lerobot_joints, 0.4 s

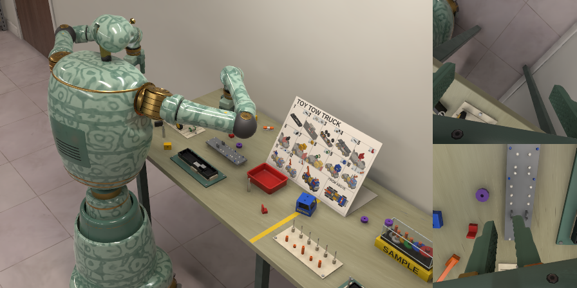R joints 72 70 -59 121 125 -121 1, 419 -333 153, 1 0 -100, -100 2 -1, 20. L joints 98 52 -90 109 123 -108 13, 480 244 151, 0 0 -100, 98 19 0, 110. Torso joints 276. Base. Camera -1168 -1390 1410, 66 47 -58, 58 -81 0
{"right_j1.pos": 71.6, "right_j2.pos": 69.9, "right_j3.pos": -59.4, "right_j4.pos": 121.2, "right_j5.pos": 124.8, "right_j6.pos": -121.0, "right_j7.pos": 0.8, "right_grip.pos": 18, "left_j1.pos": 97.8, "left_j2.pos": 51.9, "left_j3.pos": -89.7, "left_j4.pos": 108.9, "left_j5.pos": 122.9, "left_j6.pos": -108.3, "left_j7.pos": 12.8, "left_grip.pos": 100, "t1.pos": 275.7, "forward.pos": 0.0, "left.pos": 0.0, "turn_left.pos": 0.0}

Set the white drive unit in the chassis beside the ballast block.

{"right_j1.pos": 71.6, "right_j2.pos": 70.0, "right_j3.pos": -59.4, "right_j4.pos": 121.3, "right_j5.pos": 124.7, "right_j6.pos": -121.0, "right_j7.pos": 0.9, "right_grip.pos": 18, "left_j1.pos": 97.7, "left_j2.pos": 51.9, "left_j3.pos": -89.7, "left_j4.pos": 108.9, "left_j5.pos": 122.9, "left_j6.pos": -108.3, "left_j7.pos": 12.8, "left_grip.pos": 100, "t1.pos": 275.7, "forward.pos": 8.6, "left.pos": -3.4, "turn_left.pos": 4.3}
